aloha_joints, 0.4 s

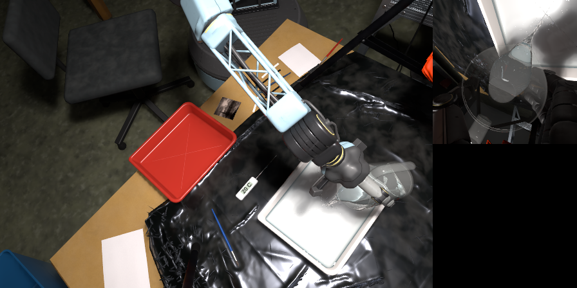R joints 16 85 63 55 142 -47 -13, 978 276 147, 15 57 -81, -83 -38 -42, 105, tips 0 -67 176, 30 58 178, 0 62 178, -30 57 178. Torso joints 304. Camera 1229 24 985, -44 -14 -89, 4 98 -18
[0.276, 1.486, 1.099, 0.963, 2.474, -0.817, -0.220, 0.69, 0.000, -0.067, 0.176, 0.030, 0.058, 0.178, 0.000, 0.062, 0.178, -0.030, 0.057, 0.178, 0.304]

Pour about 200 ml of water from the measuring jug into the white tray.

[0.309, 1.541, 1.173, 0.942, 2.487, -0.837, -0.270, 0.60, 0.000, -0.039, 0.175, 0.030, 0.043, 0.178, 0.000, 0.043, 0.178, -0.030, 0.043, 0.178, 0.302]
